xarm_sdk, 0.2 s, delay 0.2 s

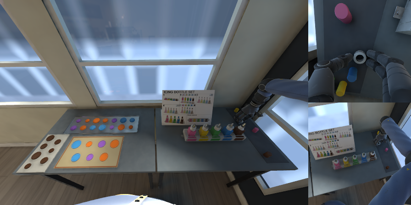R 862 -593 815, 0 0 -100, -36 93 0, 39, tips 0 -31 177, 15 29 178, -15 30 178. Base. Camera 139 11 1527, 73 17 -66, 23 -97 -1
arm.set_servo_cartesian([861.7, -593.2, 815.1, -179.8, -0.2, -158.8])
arm.set_gripper_position(215)
arm.move_thumb(0.0, -31.2, 176.8)
arm.move_index(15.2, 29.3, 177.8)
arm.move_middle(-15.2, 30.5, 177.9)
base.move(0.0, 0.0, 0.0)

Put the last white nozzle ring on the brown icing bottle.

arm.set_servo_cartesian([861.8, -594.4, 813.1, -179.8, -0.3, -158.8])
arm.set_gripper_position(84)
arm.move_thumb(0.0, -24.3, 176.8)
arm.move_index(15.2, 22.6, 177.8)
arm.move_middle(-15.2, 23.3, 177.9)
